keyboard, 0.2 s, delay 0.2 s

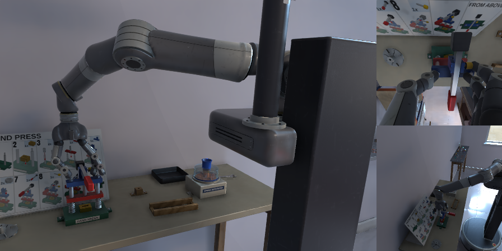R -385 386 969, 6 99 -9, 90 -1 44, 59, tips 0 -13 176, 30 79 176, 0 70 178, -30 97 176. Base. Camera 558, 1 20 98, 100 -5 0

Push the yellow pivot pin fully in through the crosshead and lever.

> a2 s1
